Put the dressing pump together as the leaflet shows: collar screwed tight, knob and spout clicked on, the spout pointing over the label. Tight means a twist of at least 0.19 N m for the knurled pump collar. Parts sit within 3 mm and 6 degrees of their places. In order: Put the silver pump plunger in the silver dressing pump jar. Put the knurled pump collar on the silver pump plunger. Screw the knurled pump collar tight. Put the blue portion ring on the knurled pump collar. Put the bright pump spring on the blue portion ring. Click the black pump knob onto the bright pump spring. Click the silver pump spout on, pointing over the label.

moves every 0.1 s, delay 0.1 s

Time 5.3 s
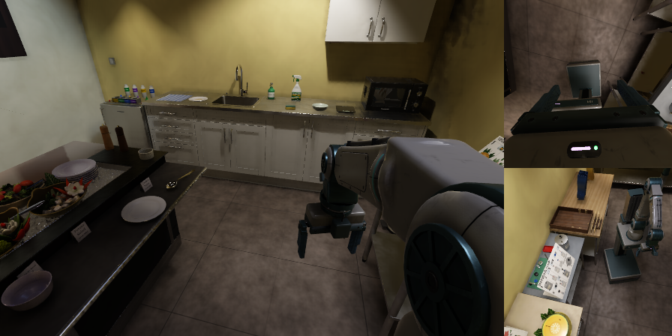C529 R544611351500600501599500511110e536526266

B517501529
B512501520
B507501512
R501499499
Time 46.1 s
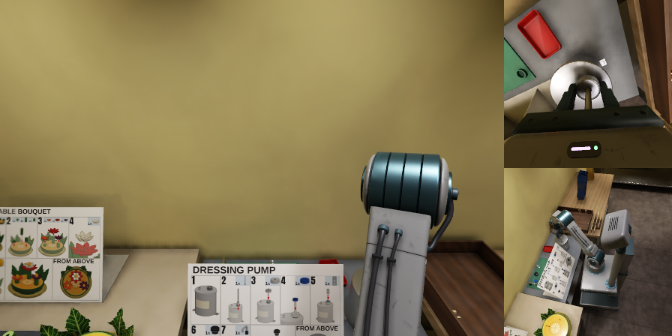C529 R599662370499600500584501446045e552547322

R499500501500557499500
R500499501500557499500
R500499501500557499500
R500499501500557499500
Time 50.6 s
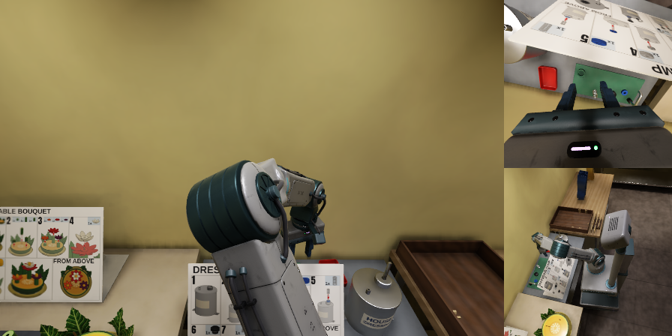C529 R532649379501600500409501458045e494549311

R457532513501470501500
R458533514500473500500
R459534516500475500500
R460535517500477500500
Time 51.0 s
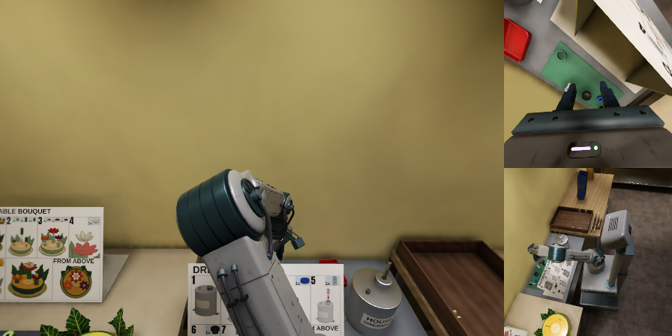C529 R514662385501600500435500424045e489556317

R461535518500480501500
R462536520500483501500
R464537522501485501500
R467535522501487500500
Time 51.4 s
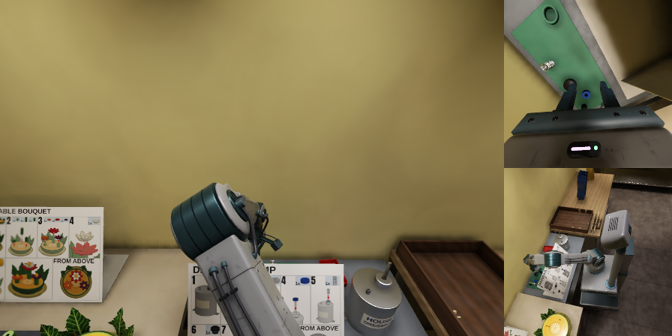C529 R497677393500600500459500409045e484568325

R471532521500489500500
R477526519500492500500
R485519515501494501500
R491511509501497501500
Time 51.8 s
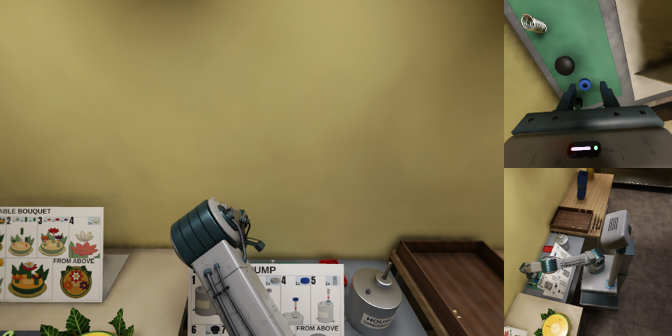C529 R487689400501600500471500404045e481578330

R497504504
R500501501500500500500
R501500500
hold
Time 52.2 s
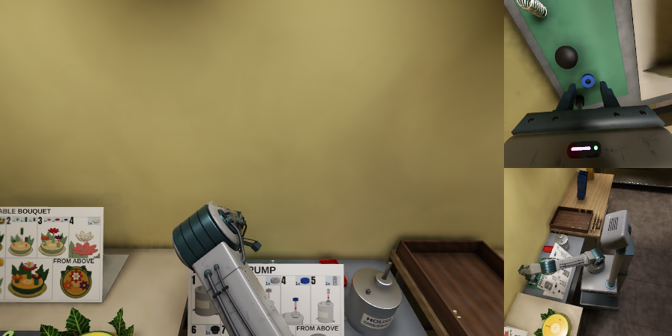C529 R485692403500600500474500403045e481581332

R500505500
R501513500
R501519500
R500518500
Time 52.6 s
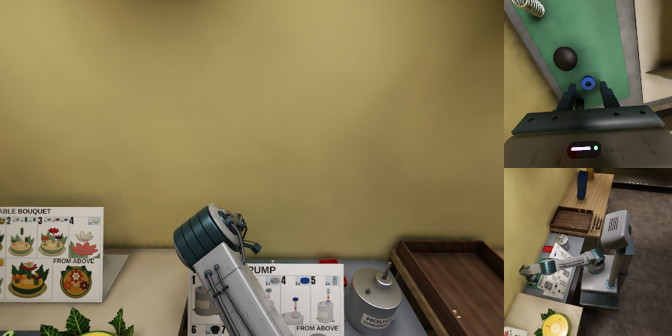C529 R485695403500600500474500403045e480582333

R500512500
hold
hold
R500500500500500500460
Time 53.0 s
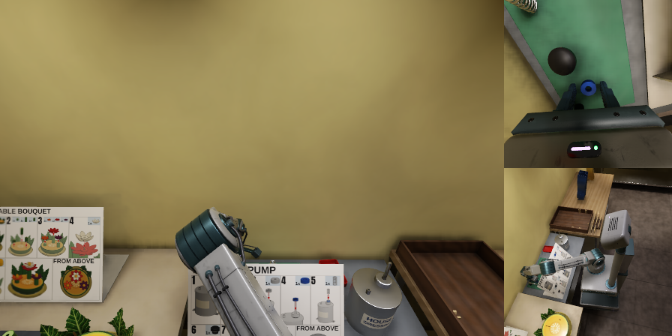C529 R485699403500600500474500403045e480586334

R500500500500500500460
R500500500500500500460
hold
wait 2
R506486498500499500500e500490495
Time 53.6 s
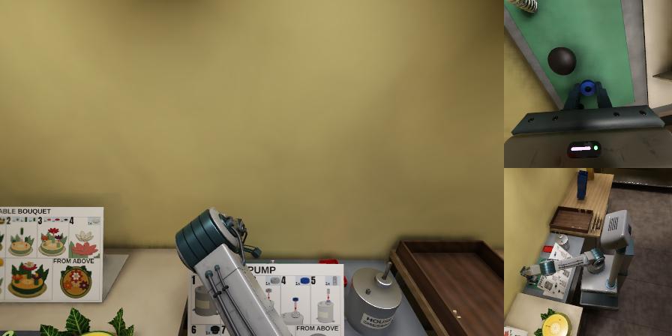C529 R485699403500600500474500403028e480586334

R514472496500498500500e504479492
R526463493500496500500
R537465490500494500500
R544467489499493500500
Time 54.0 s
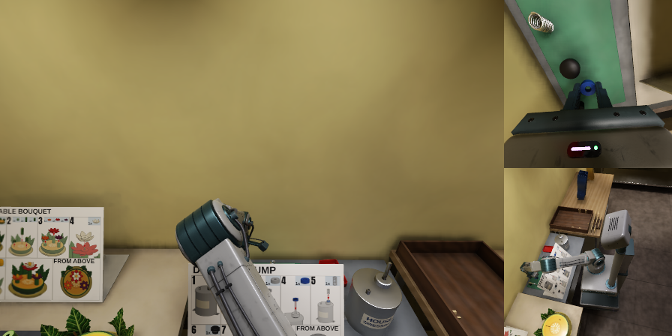C529 R492689401500600501478501402028e482578332

R547468488499492500500
R547470488499490500500
R547472488500488500500
R548473488500486500500
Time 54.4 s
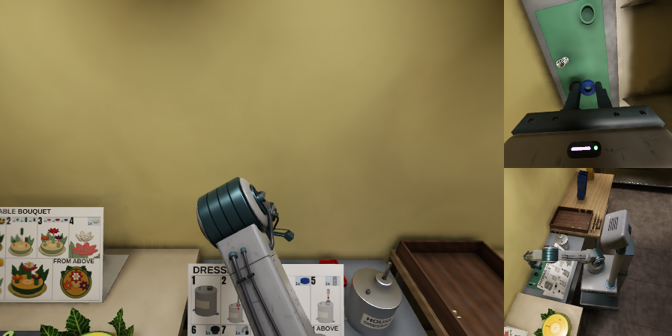C529 R514674395500600501494501400028e496561328

R548473487499485500500
R549474487499484500500
R549475488499482500500
R549475488500481500500
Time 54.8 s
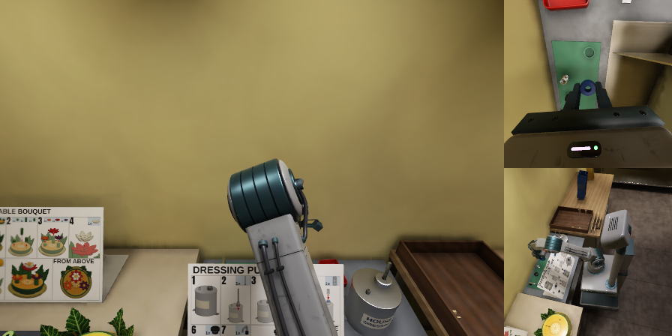C529 R532665390500600500514500401028e506554325

R549476487500481500500
R549476487500482500500e526486490
R550477487499483499500
R550477487499483499500
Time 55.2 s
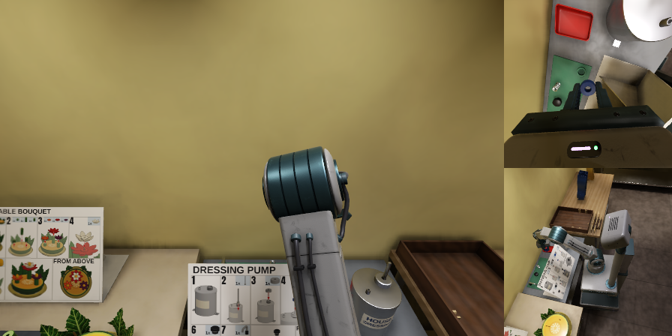C529 R552654385499600501540501408028e519546321

R550477487500484500500
R550478488500486500500
R550478488500488500500
R550479488500490500500
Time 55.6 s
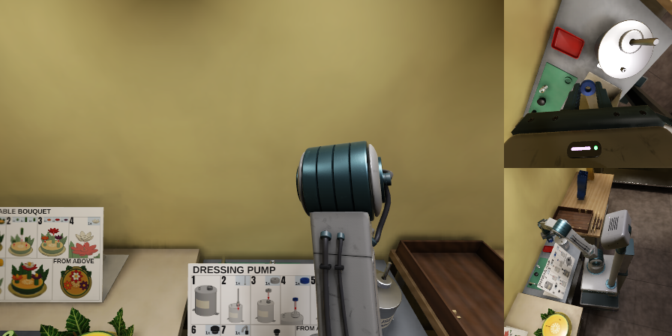C529 R576644379500600500561500420028e532541316

R551480487500491500500
R548483488499493500500
R542487489499494500500
R532493491500496500500
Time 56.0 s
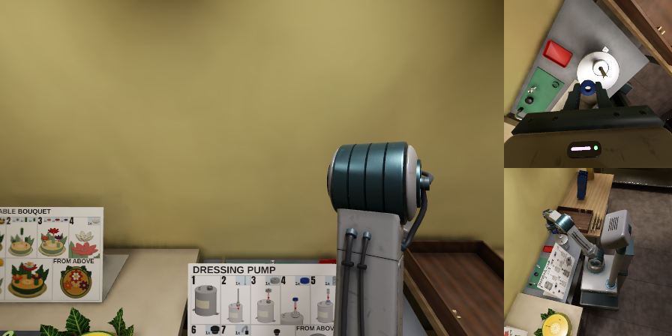C529 R595637374500600500569500428028e542541316

R522497494
R512499498500499499500
R504500499
hold
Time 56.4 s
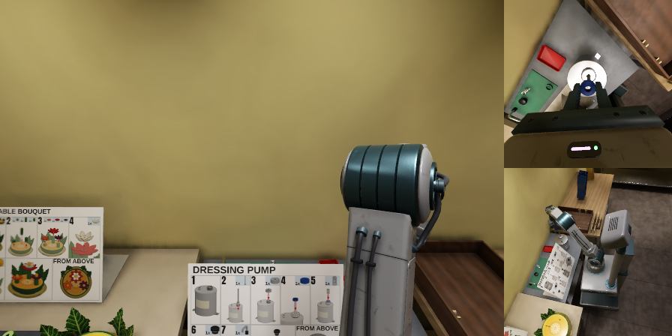C529 R602636373500600500571500429028e544542316

hold
R497504497
R495507494
R494508494
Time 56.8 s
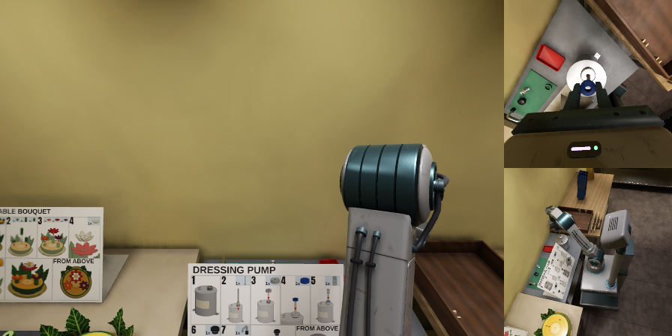C529 R601637371500600500571500429028e544541315

R495508495500500501500
R497510497
R499510498
R500509499
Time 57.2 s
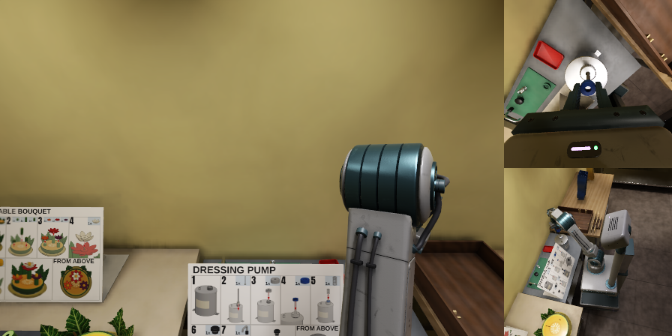C529 R599641370500600500571500429028e544541315

R500509500
R500515501
R499522501
R499529500
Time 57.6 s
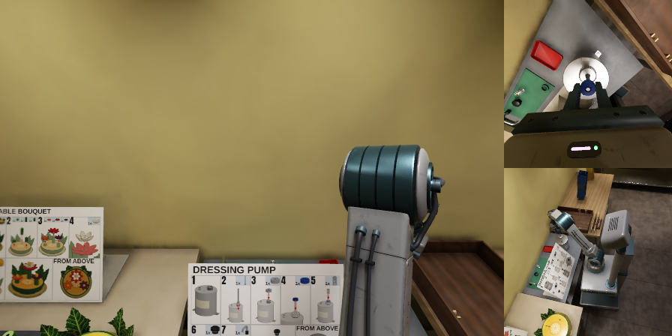C529 R599647370499600500571500429028e545543318

R500530500e502511514
R500525500e502510513
R500518500
R500509500
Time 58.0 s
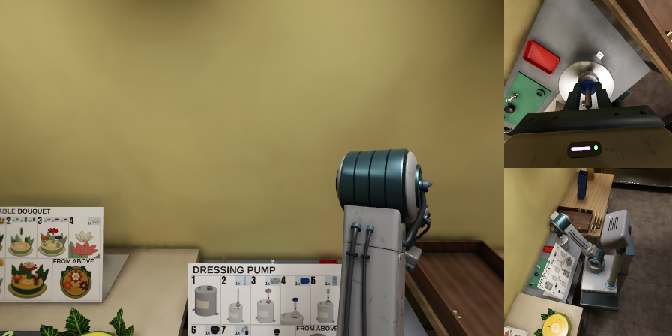C529 R599657370499600500571500429028e546547322

R500503500
hold
hold
R500501500500500500517
hold
